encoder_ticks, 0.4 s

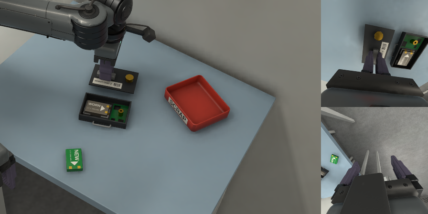R joints 17 -6 -53 93 30 -110 24, 385 69 148, 0 0 -100, 0 -100 0, 94. L joints -6 2 35 97 62 -97 114, 250 517 34, 0 -1 -100, 53 -85 1, 13. Torso joints 548. Base. Camera 835 -160 975, -34 56 -76, 75 64 13
2240,1983,1447,3102,2392,797,2317,94,1976,2073,2449,3148,2759,950,3350,13,548,0,0,2048

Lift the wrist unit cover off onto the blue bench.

2240,1982,1447,3102,2392,797,2317,94,1997,2047,2478,3131,2752,990,3325,40,548,0,0,2048
